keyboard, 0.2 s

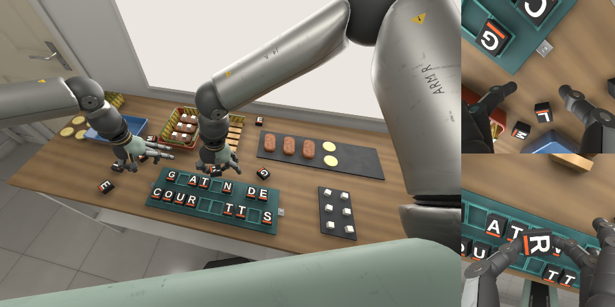R -50 544 326, -4 100 5, 98 3 21, 35, tips 0 -28 145, 23 78 145, 0 25 146, -23 79 145. L -311 565 357, 6 100 2, -91 6 -42, 57, tips 0 38 145, 23 -102 129, 0 -37 147, -23 -101 130. Base. Camera 639, 0 81 59, 100 0 0

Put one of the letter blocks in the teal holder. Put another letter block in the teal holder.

R> a39 s1 i3 q20 l1 x15 L> a43 f1 w10 e13
